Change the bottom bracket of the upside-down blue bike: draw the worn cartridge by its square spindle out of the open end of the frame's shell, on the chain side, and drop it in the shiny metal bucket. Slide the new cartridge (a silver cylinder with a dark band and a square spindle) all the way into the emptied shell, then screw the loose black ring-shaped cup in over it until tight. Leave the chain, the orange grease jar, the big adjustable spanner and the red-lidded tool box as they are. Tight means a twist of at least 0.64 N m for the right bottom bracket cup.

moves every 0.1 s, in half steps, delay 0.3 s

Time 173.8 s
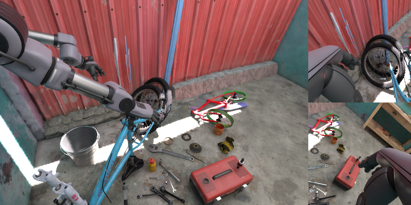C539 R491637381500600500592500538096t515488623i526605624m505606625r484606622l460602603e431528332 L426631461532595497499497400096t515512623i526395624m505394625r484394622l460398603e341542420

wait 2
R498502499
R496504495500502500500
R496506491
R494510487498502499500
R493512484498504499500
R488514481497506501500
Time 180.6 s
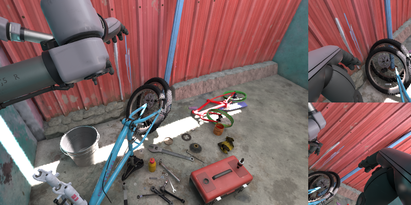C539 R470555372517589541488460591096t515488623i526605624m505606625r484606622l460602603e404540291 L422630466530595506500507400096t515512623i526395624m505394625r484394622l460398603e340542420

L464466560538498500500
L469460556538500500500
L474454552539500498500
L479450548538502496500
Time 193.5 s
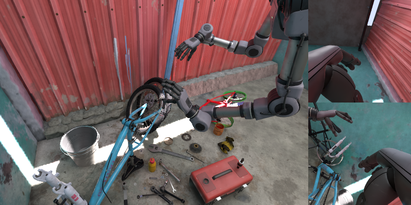C539 R551621506458589486440460431096t515488623i526605624m505606625r484606622l460602603e656602509 L516622417410501544502600501096t515512623i526395624m505394625r484394622l460398603e623603378

R500540500e500540500 L500540500e500540500
R500540500e500540500 L500540500e500540500
R500540500e500542500 L500540500e501542498
R500540500e500542500 L500540500e501540498
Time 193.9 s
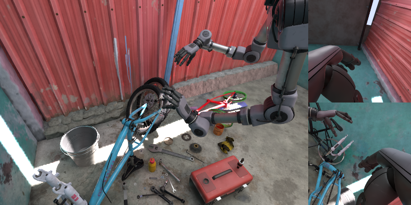C539 R551630506458589486440460431096t515488623i526605624m505606625r484606622l460602603e656612509 L516631417410502544502600501096t515512623i526395624m505394625r484394622l460398603e623612378

R500542500e500540500 L500542500e500540500
R500540500e500540500 L500540500e500540500
R500540500e500540500 L500540500e500540500
R500540500e500542500 L500542500e500540500
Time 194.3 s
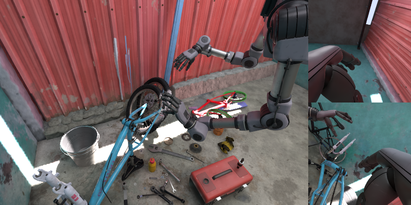C539 R551640506458589486440460431096t515488623i526605624m505606625r484606622l460602603e656623509 L516641417410502544502600501096t515512623i526395624m505394625r484394622l460398603e623623378

R500540500e500540500 L500540500e500540500
R500538500e499540502 L500536500e503540499
R500530500e498540503 L500530500e507538497
R500524500e498536503 L500526500e507534497
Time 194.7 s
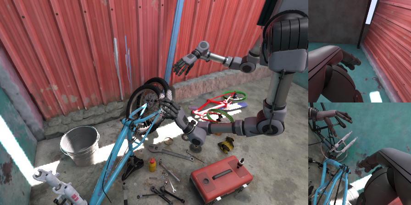C539 R551649506458589486440460431096t515488623i526605624m505606625r484606622l460602603e656632509 L516650417410502544502600501096t515512623i526395624m505394625r484394622l460398603e623632378

R500520500e499524502 L500520500e503524499
R500514500e500514500 L500512500e500514500
L500506500
hold
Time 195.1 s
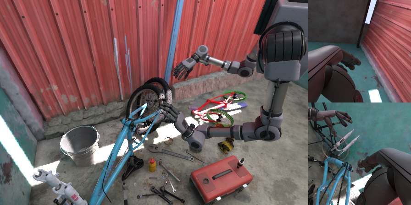C539 R551654506458589486440460431096t515488623i526605624m505606625r484606622l460602603e656638510 L516656417410502544502600501096t515512623i526395624m505394625r484394622l460398603e624638378

hold
hold
R500504500 L500502500
R500510500e500510500 L500510500e500510500
R500520500e500522500 L500522500e500522500
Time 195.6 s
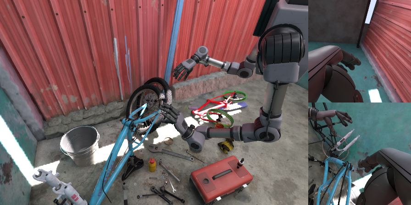C539 R551655506458589486440460431096t515488623i526605624m505606625r484606622l460602603e656640510 L516657417410502544502600501096t515512623i526395624m505394625r484394622l460398603e624640378

R500532500e500534500 L500532500e500534500
R500542500e500540500 L500542500e500540500
R500550500e502542497 L500550500e496544502
R500552500e502542497 L500552500e493542503
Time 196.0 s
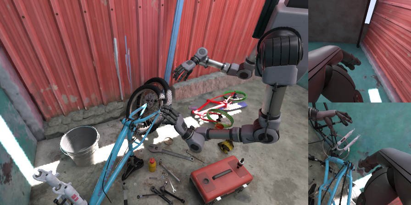C539 R551660506458589486440460431096t515488623i526605624m505606625r484606622l460602603e656644510 L516661417410502544502600501096t515512623i526395624m505394625r484394622l460398603e624644378

R500546500e501540498 L500548500e497540501
R500538500e500540500 L500538500e501540498
R500540500e500542500 L500538500e501542498
R500540500e500542500 L500540500e501542498
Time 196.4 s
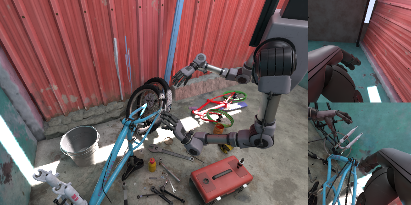C539 R551670506458589486440460431096t515488623i526605624m505606625r484606622l460602603e656653509 L516672417410501544502600501096t515512623i526395624m505394625r484394622l460398603e623654378

R500540500e500540500 L500542500e500540500
R500542500e500542500 L500544500e500542500
R500542500e500542500 L500542500e500542500
R500540500e500540500 L500538500e501540498
